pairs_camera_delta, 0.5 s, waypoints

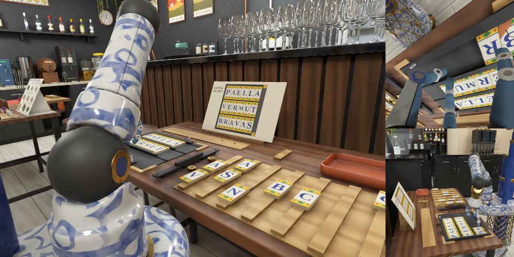R -227 44 855, 15 98 15, 26 -19 95, 69, tips 0 -15 147, 83 48 140, -14 8 147. Base. Camera 291, -4 -97 -25

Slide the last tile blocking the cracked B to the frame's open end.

position x=+2 y=+26 z=+7 rotation rx=+0.5 ry=+0.0 rz=-0.2 grip=-1 thumb thumb_x=+0 thumb_y=+0 thumb_z=+0 index index_x=+0 index_y=+0 index_z=+0 middle middle_x=+1 middle_y=+0 middle_z=-1 | base forward=+0 left=+0 turn_left=+0.0
